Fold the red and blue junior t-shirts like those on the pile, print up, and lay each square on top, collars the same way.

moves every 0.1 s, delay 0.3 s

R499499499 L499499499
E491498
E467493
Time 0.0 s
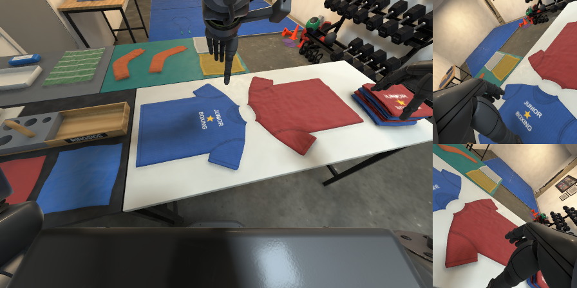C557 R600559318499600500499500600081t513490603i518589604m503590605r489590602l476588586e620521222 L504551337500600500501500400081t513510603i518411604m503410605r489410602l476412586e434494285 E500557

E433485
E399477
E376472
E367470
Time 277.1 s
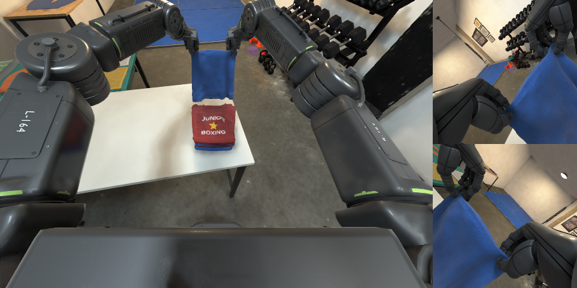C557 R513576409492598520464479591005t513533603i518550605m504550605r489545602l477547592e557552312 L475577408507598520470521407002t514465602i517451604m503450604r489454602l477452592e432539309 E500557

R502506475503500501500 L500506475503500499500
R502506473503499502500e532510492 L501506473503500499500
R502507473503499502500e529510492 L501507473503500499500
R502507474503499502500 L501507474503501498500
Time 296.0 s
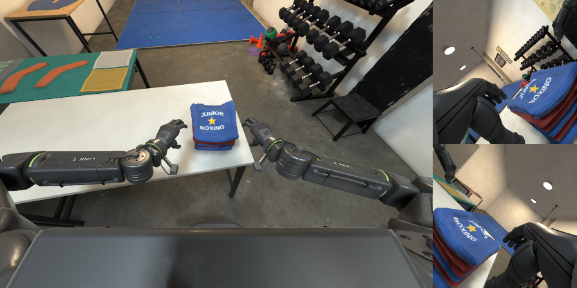C557 R530609331480585549469447579068t512499605i518580605m503580605r490580603l477580590e617582264 L464609329517585550473553419068t513501605i518421606m503421606r489420603l476420590e379566270 E500557

R510491501497500499500 L491491502497500501500
L495494501498500501500
hold
hold
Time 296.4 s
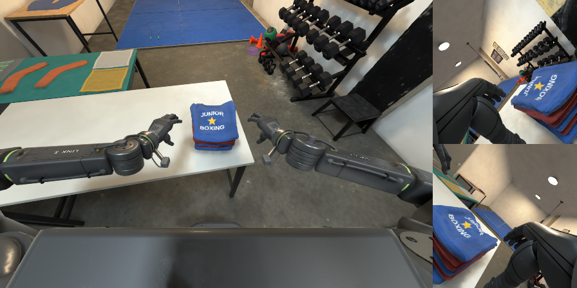C557 R534605332482588544467452582075t512496605i518583605m503583605r490583603l477582589e619576263 L460605330515588545472548417075t513504605i518417606m503417606r489417603l476417589e377562267 E500557

R500499499
hold
hold
hold
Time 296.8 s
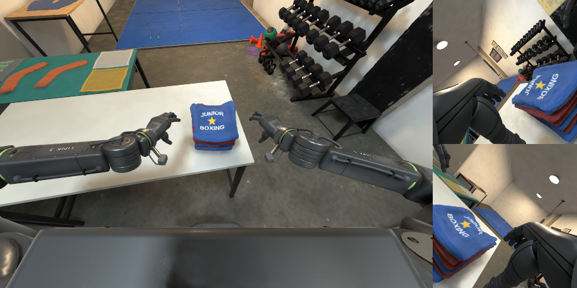C557 R535605332482588544467453582075t512496605i518583605m503583605r490583603l477580590e620575263 L460605330515588545472547416075t513504605i518417606m503417606r489417603l476417588e376561266 E500557

hold
hold
hold
hold
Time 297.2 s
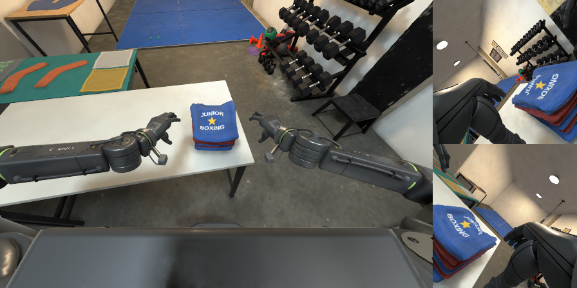C557 R535605332482588544467453582075t512496605i518583605m503583605r490583603l477580590e620575263 L460605330515588545472547416075t513504605i518417606m503417606r489417603l476417588e376561266 E500557

hold
hold
hold
hold
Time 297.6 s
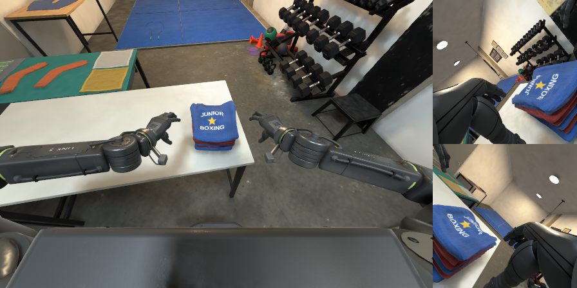C557 R535605332482588544467453582075t512496605i518583605m503583605r490583603l477580590e620575263 L460605330515588545472547416075t513504605i518417606m503417606r489417603l476417588e376561266 E500557

done
